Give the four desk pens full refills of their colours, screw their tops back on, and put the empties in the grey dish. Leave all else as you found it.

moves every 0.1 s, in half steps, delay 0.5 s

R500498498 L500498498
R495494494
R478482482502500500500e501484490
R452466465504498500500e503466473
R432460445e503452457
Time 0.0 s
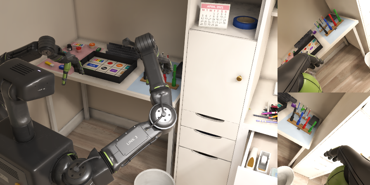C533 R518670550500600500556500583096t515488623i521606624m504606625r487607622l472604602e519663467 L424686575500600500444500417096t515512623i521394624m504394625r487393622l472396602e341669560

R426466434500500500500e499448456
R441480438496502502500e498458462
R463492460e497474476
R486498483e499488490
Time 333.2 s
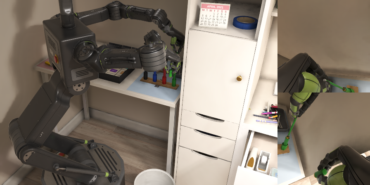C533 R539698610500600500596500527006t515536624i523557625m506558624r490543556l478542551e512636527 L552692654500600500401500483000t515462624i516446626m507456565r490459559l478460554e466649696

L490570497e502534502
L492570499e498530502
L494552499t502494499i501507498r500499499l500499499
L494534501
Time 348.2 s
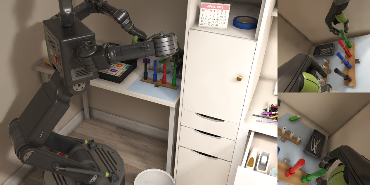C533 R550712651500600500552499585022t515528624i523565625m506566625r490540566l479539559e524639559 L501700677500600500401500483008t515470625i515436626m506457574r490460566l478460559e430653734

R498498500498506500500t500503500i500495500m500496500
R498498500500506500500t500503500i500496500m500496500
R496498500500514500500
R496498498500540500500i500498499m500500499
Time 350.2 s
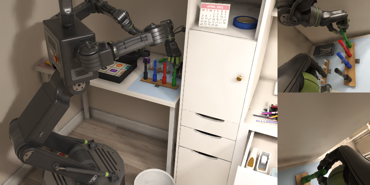C533 R550713651500600500516500401006t514535623i524557625m506557624r490541557l479541552e516650609 L501700677500600500401500483008t515470625i515436626m506457574r490460566l478460559e430653734

Rt503509498m500498499r500502499
Ri498494497
Rt504510497i499494498
R500498496
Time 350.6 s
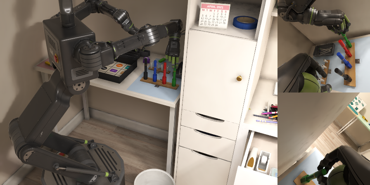C533 R550713651500600499483499401006t515536623i524557625m506556624r490542556l478542551e511653616 L501700677500600500401500484008t515470625i515436626m506457574r490460566l478460559e430652734

hold
hold
hold
hold
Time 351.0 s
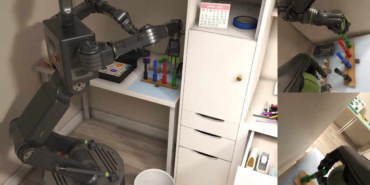C533 R550713651500600500484500401007t515535624i523557625m506557624r490543556l478541551e511653616 L501700677500600500401500484008t515470625i515436626m506457574r490460566l478460559e430653734

Rt502509497
R499498494500492500500t501504499i499497499m500499500
R497498494500480500500t500499500i500501500m500501500
R500498496500448500500t500498500i500503500m500502500
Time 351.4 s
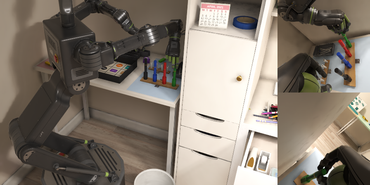C533 R550713651500600500484500401007t515535624i524557625m506557624r490543556l478541551e511653616 L501700677500600500401500483008t515470625i515436626m506457574r490460566l478460559e430653734

R500498498502418500500t500496500i500504500m500504500e528460447
R498496498502398500500t500496500i500504500m500505500
R498498498500386500500e530460426
R498498496500382500500i500503500m500503500r500499502l500499501
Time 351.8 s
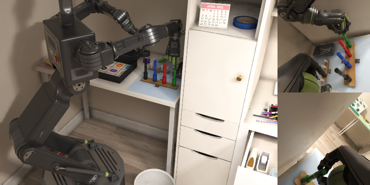C533 R550713651500600499491499400009t515534624i524558626m506557624r490543556l478541551e512652614 L501700677500600499401500483008t515470625i515436626m506457574r490460566l478460559e430653734

R498498498500380500500m500502501r500498506l501498505
R498498498500380500500i500502500m501502501r500498504l501499504
R496498498500380502500t500499501r500497504l500500504
R496498498500380502500r500498504l500499504
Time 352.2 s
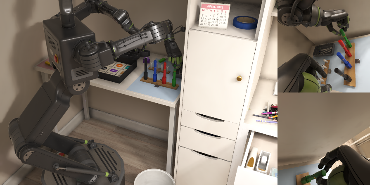C533 R551713651500600500559500419018t515530624i524563625m506562624r490543556l478541551e519642601 L501700677500600499401500484008t515470625i515436626m506457574r490460566l478460559e430653734

R496498498500380502500l501499504
R498498498502392500500e503508415
R500496498502412500500r500500502
R500498498502426502500l500500501
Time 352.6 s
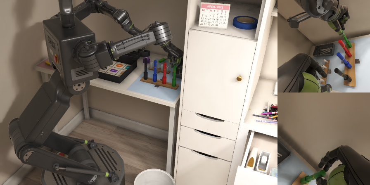C533 R550712651500600500600500495021t515529624i524565625m506564625r490541561l478540555e523637580 L501700677500600499401500484008t515470625i515436626m506457574r490460566l478460559e430653734

R500498500502438502500r500501501
R500498500502464500500
hold
hold
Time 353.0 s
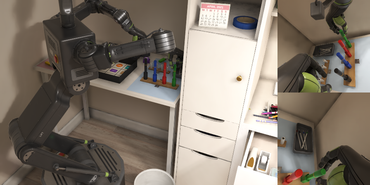C533 R550712651500600499574500567022t515528625i524565625m507565625r490539565l479539559e524638563 L501700677500600500401500483008t515470625i515436626m506457574r490460566l478460559e430653734

hold
hold
hold
R498500500
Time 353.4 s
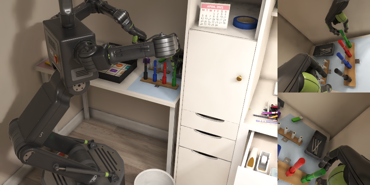C533 R550712651500600501551500586022t515528625i524565625m507565625r490540566l479539560e524640559 L501700677500600500401500483008t515470625i515436626m506457574r490460566l478460559e430653734

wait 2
R498496502500502500500t500504500i500497500m500498500
R498494502500504500500t500506500i500495500m500495500
R498496502500506498500t500506500i500494500
R496498500500506498500t500505500i500495500m500495500
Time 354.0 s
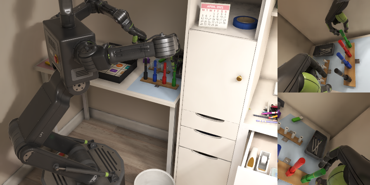C533 R550713651500600500552500586022t515528625i524565625m507565625r490540566l479539560e525640559 L501700677500600500401500484008t515470625i515436626m506457574r490460566l478460559e430653734

R496498500500506500500t501504499i499498500m500499500
R498498498500512500500t501510496i499496498m499497498r500500498l500500498
R498500498498540500500t502516494i498493497m499494497r500500497l501500497
R498500500498568500500t502517494i499492497m499493497
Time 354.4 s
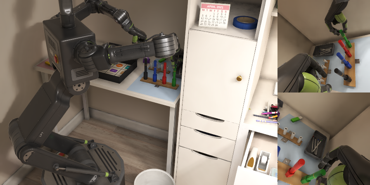C533 R550712652500600500554500584012t515533625i524561626m507561625r490540566l479539560e524639559 L501700677500600500401500484008t515470625i515436626m506457574r490460566l478460559e430653734

R498498500500584500500i498491497m500493497r500500497l501501497
R498498500500600500500t503516494m500493497r500500497
R498498500500614498500i498491497l500500498
R498498500500620498500r499500497l500500498
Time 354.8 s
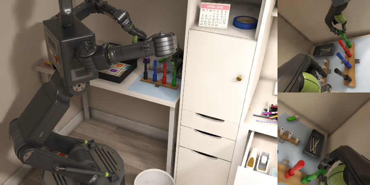C533 R550713651500600500566500575008t514537624i524559625m506559624r490540564l479539558e524638561 L501700677500600500401500484008t515470625i515436626m506457574r490460566l478460559e430653734

R500498500498622500500
R500498498498622500500r500501497l500501498
R498498498500622500500
R498498498500622500500
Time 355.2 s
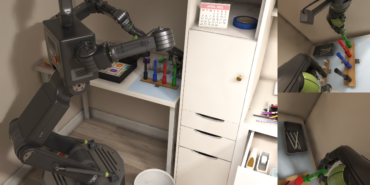C533 R550713651500600500599500513006t514537624i523559625m506559624r491540560l479540555e524637576 L501700677500600500401500483008t515470625i515436626m506457574r490460566l478460559e430653734

R498498496500616500500t504516494m500493497r499501499l500501499
R498498496500602500500
R500498496500588500500
R500500496500574500500r500502499l500501499e465532562
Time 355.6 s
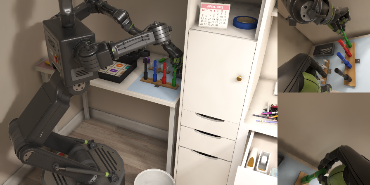C533 R550713652500600500572500431006t513537624i524558625m506558624r490541557l479540553e520642597 L501700677500600500401500483008t515470625i515436626m506457574r490460566l478460559e430653734

R500498498500542500500
R500498498
Rt504513495i499493497m500494497
Rt503510497i499494498m500495498
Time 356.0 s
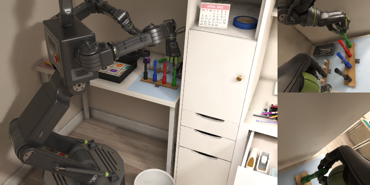C533 R550713651500600500503500400006t514537624i524558625m506558624r490542557l478541552e514652612 L501700677500600500401500484008t515470625i515436626m506457574r490460566l478460559e430653734

R500498496
Rt503511497
R500498496500502500500
R499498494
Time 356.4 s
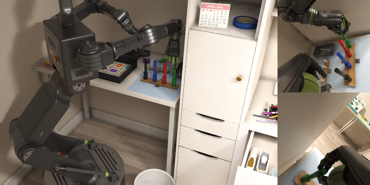C533 R550713652500600500484500401006t514537624i524558625m506558624r490543556l478542551e511654616 L501700677500600500401500484008t515470625i515436626m506457574r490460566l478460559e430653734

hold
hold
R500498496500498500500
R500498496500492500500t502505498i499497499m500498499
R498498496500480500500t500499500i500501500m500501500
